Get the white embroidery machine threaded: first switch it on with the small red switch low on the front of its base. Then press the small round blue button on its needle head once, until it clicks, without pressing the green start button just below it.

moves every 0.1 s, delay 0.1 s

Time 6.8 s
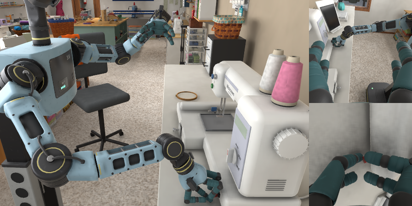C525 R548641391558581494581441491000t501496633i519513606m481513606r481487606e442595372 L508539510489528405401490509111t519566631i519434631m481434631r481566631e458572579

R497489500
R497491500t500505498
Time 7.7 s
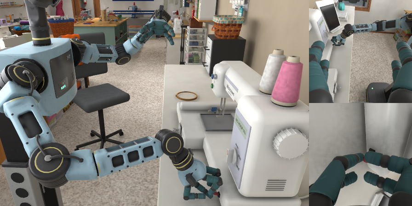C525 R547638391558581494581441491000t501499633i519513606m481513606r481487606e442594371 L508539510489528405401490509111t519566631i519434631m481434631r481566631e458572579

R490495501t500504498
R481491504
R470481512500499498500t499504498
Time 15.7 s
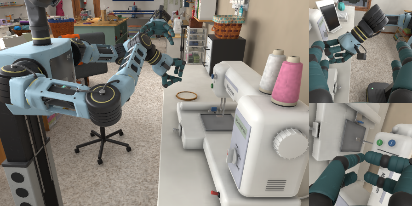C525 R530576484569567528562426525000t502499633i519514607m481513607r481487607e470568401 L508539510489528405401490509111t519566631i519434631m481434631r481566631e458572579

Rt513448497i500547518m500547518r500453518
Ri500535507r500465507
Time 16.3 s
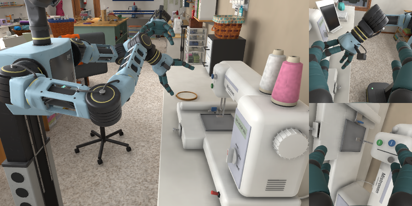C525 R530576484569567528562426525112t517436632i519565631m481565631r481435631e470568401 L508539510489528405401490509111t519566631i519434631m481434631r481566631e458572579

hold
hold
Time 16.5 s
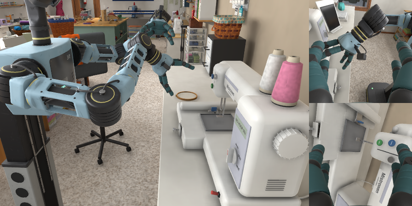C525 R530576484569567528562426525112t519434631i519567631m481566631r481434631e470568401 L508539510489528405401490509111t519566631i519434631m481434631r481566631e458572579

hold
hold
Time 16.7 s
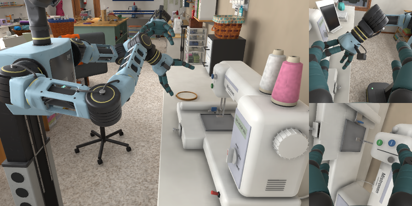C525 R530576484569567528562426525112t519434631i519567631m481566631r481434631e470568401 L508539510489528405401490509111t519566631i519434631m481434631r481566631e458572579

hold
hold
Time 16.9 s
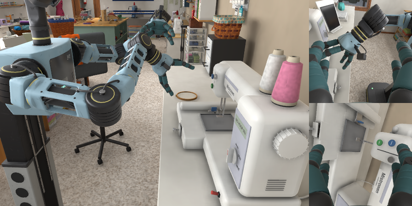C525 R530576484569567528562426525112t519434631i519567631m481566631r481434631e470568401 L508539510489528405401490509111t519566631i519434631m481434631r481566631e458572579

hold
hold
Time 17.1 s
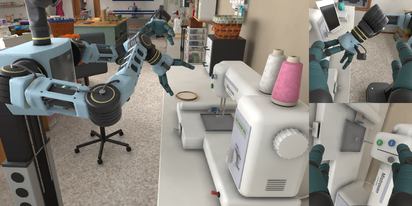C525 R530576484569567528562426525112t519434631i519567631m481566631r481434631e470568401 L508539510489528405401490509111t519566631i519434631m481434631r481566631e458572579

done
